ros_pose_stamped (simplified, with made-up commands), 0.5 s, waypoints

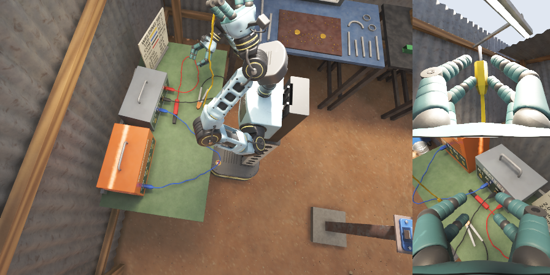R 387 -206 1156, 51 61 -60, 77 -64 0, 40, tips 19 -28 131, 19 28 131, -19 28 131, -19 -28 131. L 294 51 1828, 54 -46 71, -65 -76 0, 27, tips 19 21 131, 19 -21 131, -19 -14 129, -19 17 131. Base. Camera 278 550 2204, 0 -31 -95, -99 -14 5
right_pose: {position: {x: 0.3869, y: -0.2058, z: 1.1560}, orientation: {x: -0.811, y: -0.379, z: -0.404, w: 0.190}}
right_gripper: {position: 0.0397}
right_thumb: {thumb_x: 0.0186, thumb_y: -0.0279, thumb_z: 0.1309}
right_index: {index_x: 0.0186, index_y: 0.0280, index_z: 0.1311}
right_middle: {middle_x: -0.0186, middle_y: 0.0276, middle_z: 0.1311}
right_ring: {ring_x: -0.0186, ring_y: -0.0281, ring_z: 0.1310}
left_pose: {position: {x: 0.2943, y: 0.0509, z: 1.8278}, orientation: {x: 0.360, y: -0.133, z: 0.867, w: 0.318}}
left_gripper: {position: 0.0266}
left_thumb: {thumb_x: 0.0186, thumb_y: 0.0214, thumb_z: 0.1310}
left_index: {index_x: 0.0186, index_y: -0.0214, index_z: 0.1309}
left_middle: {middle_x: -0.0186, middle_y: -0.0143, middle_z: 0.1287}
left_ring: {ring_x: -0.0186, ring_y: 0.0169, ring_z: 0.1305}
base: {forward: 0.0000, left: 0.0000, turn_left: 0.000}

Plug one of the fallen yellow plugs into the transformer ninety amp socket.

right_pose: {position: {x: 0.3866, y: -0.2058, z: 1.1561}, orientation: {x: -0.811, y: -0.379, z: -0.404, w: 0.190}}
right_gripper: {position: 0.0400}
right_thumb: {thumb_x: 0.0186, thumb_y: -0.0280, thumb_z: 0.1309}
right_index: {index_x: 0.0186, index_y: 0.0282, index_z: 0.1311}
right_middle: {middle_x: -0.0186, middle_y: 0.0278, middle_z: 0.1311}
right_ring: {ring_x: -0.0186, ring_y: -0.0283, ring_z: 0.1310}
left_pose: {position: {x: 0.2902, y: 0.0225, z: 1.8028}, orientation: {x: 0.364, y: -0.146, z: 0.853, w: 0.344}}
left_thumb: {thumb_x: 0.0186, thumb_y: 0.0213, thumb_z: 0.1311}
left_index: {index_x: 0.0186, index_y: -0.0211, index_z: 0.1310}
left_middle: {middle_x: -0.0186, middle_y: 0.0081, middle_z: 0.1175}
left_ring: {ring_x: -0.0186, ring_y: -0.0060, ring_z: 0.1196}
base: {forward: -0.0001, left: -0.0001, turn_left: 0.000}
